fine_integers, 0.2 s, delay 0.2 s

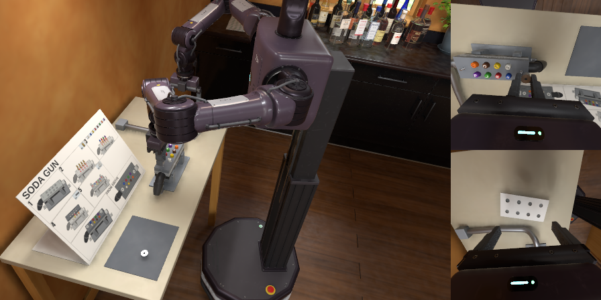R 366 -282 1017, 0 0 -100, -96 27 0, 110. L 431 65 999, 0 0 -100, 30 96 0, 20. Base. Camera 314 929 1812, -9 -75 -66, -100 5 9
36613,-28242,101750,-18931,25009,7,10977,43149,6528,99865,-4710,-31053,-70,1962,0,0,0

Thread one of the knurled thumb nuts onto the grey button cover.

36607,-28167,101676,-18933,25021,-21,10977,42811,5365,99701,-4474,-31074,37,0,3,0,-2
